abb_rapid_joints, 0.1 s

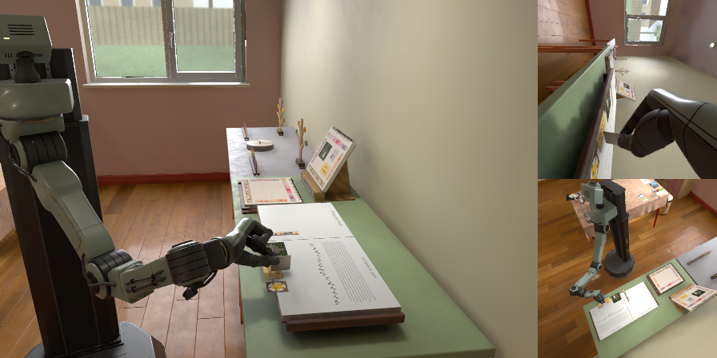R joints -27 46 77 82 -100 -111, 535 501 71, 6 85 -52, -90 27 34, 0, tips 21 45 149, 23 59 150, 8 54 76, -14 52 67. Torso joints 371. Base. Camera 1277 164 559, -86 38 -34, 40 92 1
MoveAbsJ [-26.6,46.4,76.9,81.9,-99.7,-111.2], vmax, fine, tool0;
g_MoveTo 0.0;
Set_thumb [20.6,44.6,148.9];
Set_index [22.8,59.3,149.5];
Set_middle [7.8,54.2,75.9];
Set_ring [-13.6,52.1,67.0];
Set_torso [371.2];
Set_base [0.0,0.0,0.0];

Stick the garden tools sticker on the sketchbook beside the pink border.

MoveAbsJ [-30.1,42.5,84.6,80.4,-97.1,-106.1], vmax, fine, tool0;
Set_thumb [19.4,57.4,144.7];
Set_index [24.6,49.9,145.8];
Set_middle [7.8,53.9,76.1];
Set_ring [-13.6,52.2,66.9];
